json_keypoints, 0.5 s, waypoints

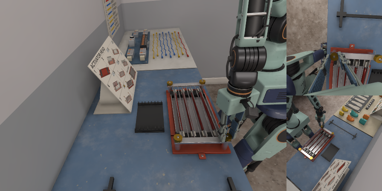R 209 229 83, -2 0 -100, 95 31 -2, 29. Base. Camera 446 658 564, 8 -81 -57, -100 -4 -8
{"arm": {"points": [211.1, 228.7, 203.1, 185.5, 221.2, 83.6, 232.0, 236.4, 82.7]}, "base": [0.0, 0.0, 0.000]}

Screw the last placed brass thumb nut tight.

{"arm": {"points": [212.3, 228.9, 204.0, 195.3, 243.3, 84.4, 223.6, 215.0, 83.6]}, "base": [0.0, 0.2, 0.000]}
